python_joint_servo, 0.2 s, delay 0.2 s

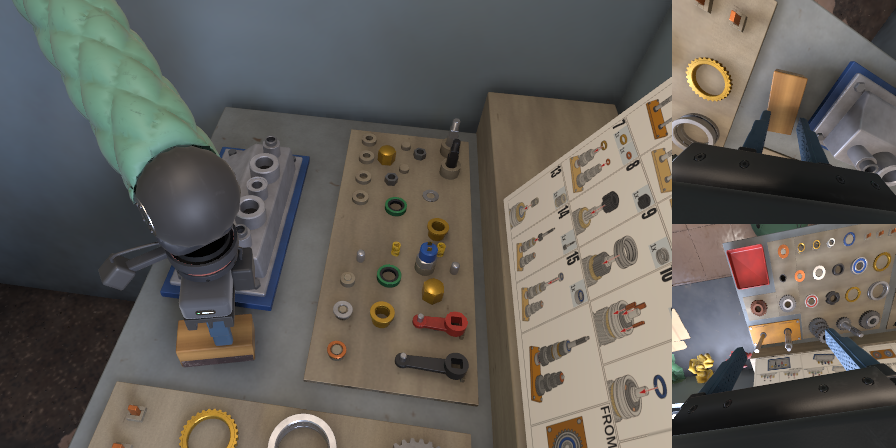R joints 108 42 -88 118 -72 96 -103, 633 -105 402, 0 0 -100, 0 100 0, 110. L joints 96 77 -114 126 79 -74 60, 570 422 58, 0 0 -100, -17 99 0, 38. Torso joints 669. Base. Camera 710 112 601, -2 65 -76, 100 6 2
right.servo_j([1.887, 0.740, -1.530, 2.052, -1.251, 1.684, -1.806])
right.gripper.move(0.110)
left.servo_j([1.673, 1.344, -1.995, 2.196, 1.385, -1.293, 1.045])
left.gripper.move(0.038)
torso.move(0.669)
base.move(0.000, 0.000, 0.000)

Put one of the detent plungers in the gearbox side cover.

right.servo_j([1.886, 0.741, -1.531, 2.053, -1.251, 1.683, -1.806])
left.servo_j([1.709, 1.270, -2.000, 2.006, 1.477, -1.282, 0.843])
left.gripper.move(0.022)
